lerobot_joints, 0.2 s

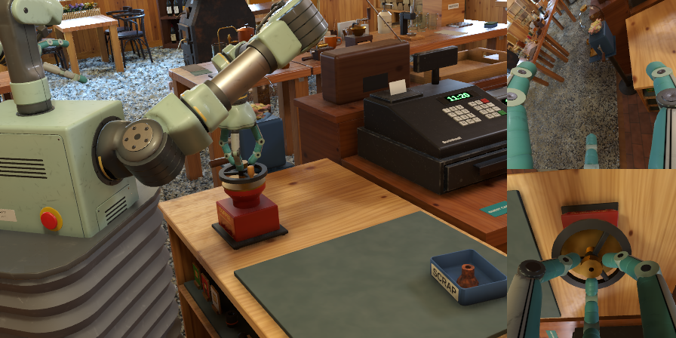R joints -50 141 48 116 -89 77 -152, 435 -218 1073, 0 0 -100, 98 20 0, 34, tips 0 -25 146, 21 12 147, -22 13 147. L joints 96 68 -44 144 -130 104 -73, 419 239 1302, 82 -29 -50, -39 -91 -11, 142, tips 0 82 147, 71 -41 147, -71 -41 147. Torso joints 418. Base. Camera -832 -773 1590, 86 36 -36, 35 -93 -10
{"right_j1.pos": -50.4, "right_j2.pos": 140.7, "right_j3.pos": 47.6, "right_j4.pos": 116.4, "right_j5.pos": -89.4, "right_j6.pos": 76.8, "right_j7.pos": -152.3, "right_grip.pos": 24, "right_thumb_x.pos": 0.0, "right_thumb_y.pos": -25.3, "right_thumb_z.pos": 146.5, "right_index_x.pos": 21.1, "right_index_y.pos": 12.3, "right_index_z.pos": 146.6, "right_middle_x.pos": -21.7, "right_middle_y.pos": 12.7, "right_middle_z.pos": 146.7, "left_j1.pos": 96.2, "left_j2.pos": 67.7, "left_j3.pos": -43.7, "left_j4.pos": 144.0, "left_j5.pos": -130.1, "left_j6.pos": 104.3, "left_j7.pos": -72.6, "left_grip.pos": 100, "left_thumb_x.pos": 0.0, "left_thumb_y.pos": 82.0, "left_thumb_z.pos": 146.6, "left_index_x.pos": 71.1, "left_index_y.pos": -41.1, "left_index_z.pos": 146.5, "left_middle_x.pos": -71.1, "left_middle_y.pos": -41.0, "left_middle_z.pos": 146.5, "t1.pos": 418.0, "forward.pos": 0.0, "left.pos": 0.0, "turn_left.pos": 0.0}

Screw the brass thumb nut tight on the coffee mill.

{"right_j1.pos": -50.8, "right_j2.pos": 140.7, "right_j3.pos": 47.7, "right_j4.pos": 116.4, "right_j5.pos": -89.7, "right_j6.pos": 76.8, "right_j7.pos": -166.3, "right_grip.pos": 24, "right_thumb_x.pos": 0.0, "right_thumb_y.pos": -25.4, "right_thumb_z.pos": 146.4, "right_index_x.pos": 21.0, "right_index_y.pos": 12.4, "right_index_z.pos": 146.4, "right_middle_x.pos": -21.2, "right_middle_y.pos": 12.6, "right_middle_z.pos": 146.5, "left_j1.pos": 96.3, "left_j2.pos": 67.7, "left_j3.pos": -43.7, "left_j4.pos": 143.9, "left_j5.pos": -130.1, "left_j6.pos": 104.4, "left_j7.pos": -72.6, "left_grip.pos": 100, "left_thumb_x.pos": 0.0, "left_thumb_y.pos": 82.0, "left_thumb_z.pos": 146.6, "left_index_x.pos": 71.1, "left_index_y.pos": -41.1, "left_index_z.pos": 146.5, "left_middle_x.pos": -71.1, "left_middle_y.pos": -41.0, "left_middle_z.pos": 146.5, "t1.pos": 417.4, "forward.pos": -0.2, "left.pos": -0.1, "turn_left.pos": 0.0}
